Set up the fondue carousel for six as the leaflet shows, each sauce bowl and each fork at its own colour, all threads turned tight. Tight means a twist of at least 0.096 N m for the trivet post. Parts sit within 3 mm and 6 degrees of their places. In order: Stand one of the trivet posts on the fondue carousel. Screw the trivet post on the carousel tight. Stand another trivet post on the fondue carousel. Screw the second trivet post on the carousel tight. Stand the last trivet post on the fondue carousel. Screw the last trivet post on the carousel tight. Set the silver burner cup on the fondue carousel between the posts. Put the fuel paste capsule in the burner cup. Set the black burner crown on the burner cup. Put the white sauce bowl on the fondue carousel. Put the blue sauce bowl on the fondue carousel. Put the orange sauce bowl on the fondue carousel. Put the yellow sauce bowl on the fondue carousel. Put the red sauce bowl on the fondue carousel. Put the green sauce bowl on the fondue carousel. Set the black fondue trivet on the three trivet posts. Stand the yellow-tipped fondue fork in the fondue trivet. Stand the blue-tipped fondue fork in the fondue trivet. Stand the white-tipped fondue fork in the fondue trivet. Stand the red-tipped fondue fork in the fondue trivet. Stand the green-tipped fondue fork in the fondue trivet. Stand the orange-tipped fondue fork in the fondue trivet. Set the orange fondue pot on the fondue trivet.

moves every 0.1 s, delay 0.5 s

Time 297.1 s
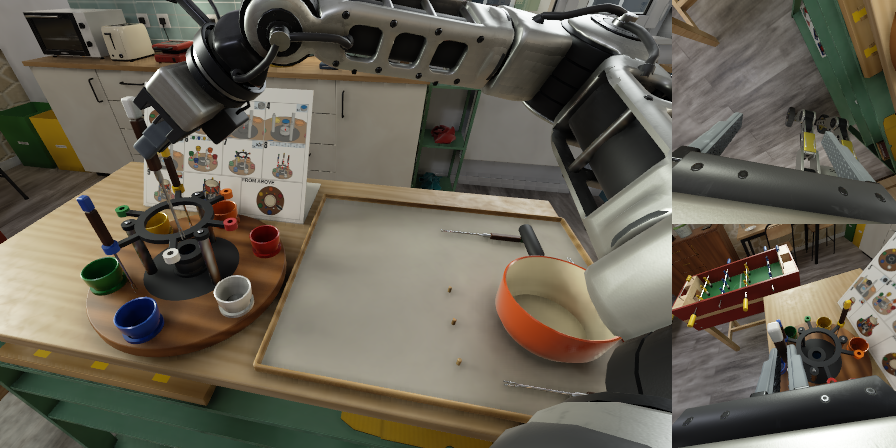C538 R442538335421559515520501598011e556516334 L391558242500600500582500557110e384524174 E466537

hold
hold
hold
hold
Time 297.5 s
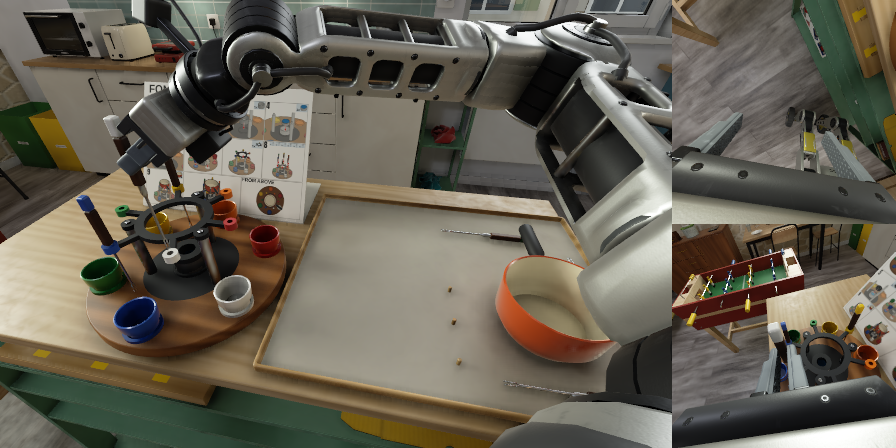C538 R440542335419557515519500598011e556518335 L391557242500600500582500557110e384524174 E466537

hold
R500501500
R500504500
R501506500
R501506500
R500505500
R499506500
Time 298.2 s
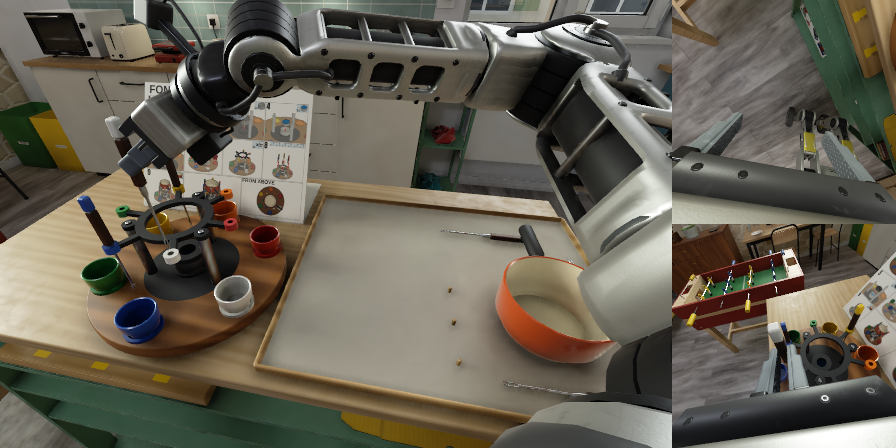C538 R440542335419557515519500598011e556519335 L391558242500600500582500557110e384524174 E466537

R499508500
R499509500
R500507500
R500503500
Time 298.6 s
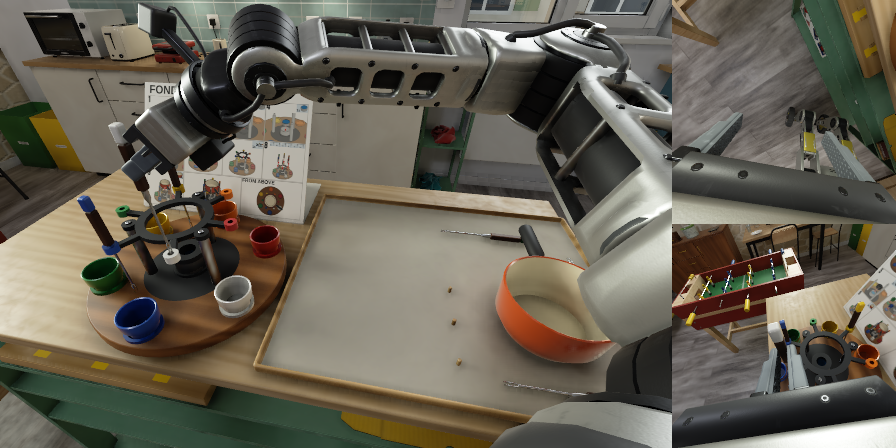C538 R441544335419557515519500598011e556520335 L391558242500600500582500557110e384524174 E466537

R500501500
hold
hold
hold
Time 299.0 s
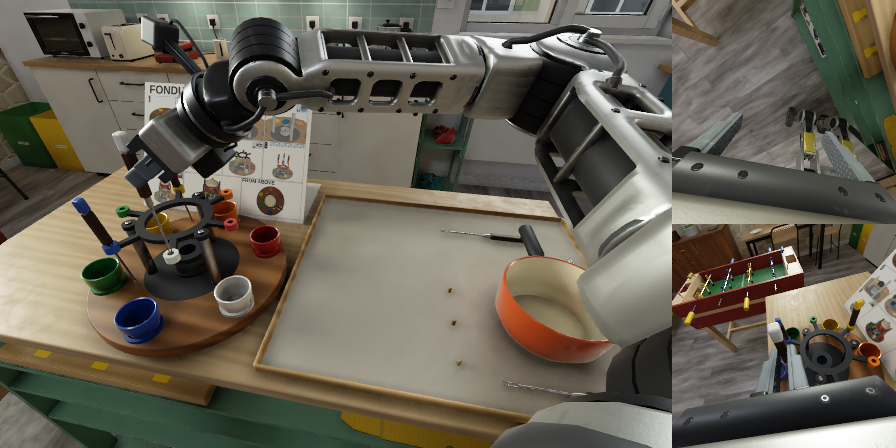C538 R441547335419557515519500598011e556521335 L391558242500600500583500557110e384524174 E466537

hold
hold
hold
R500509500
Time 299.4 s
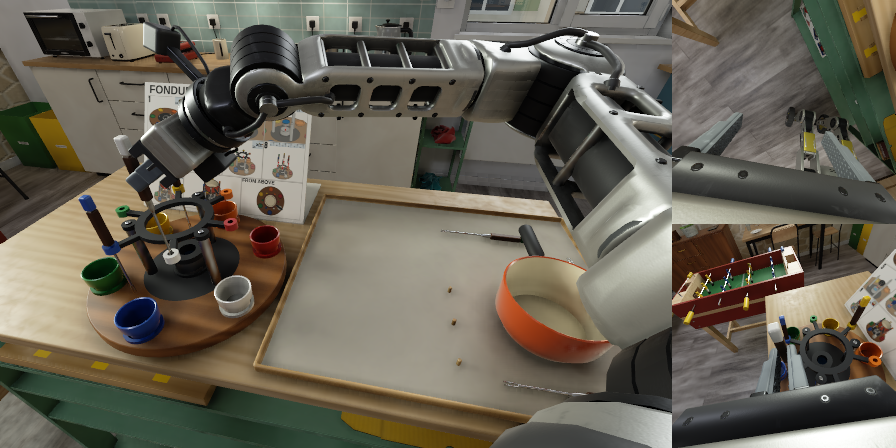C538 R441547335419557515519500598011e556521335 L391558242500600500582500557110e384524174 E466537

R500519500
R500528500
R500532499
R500533499e499512501
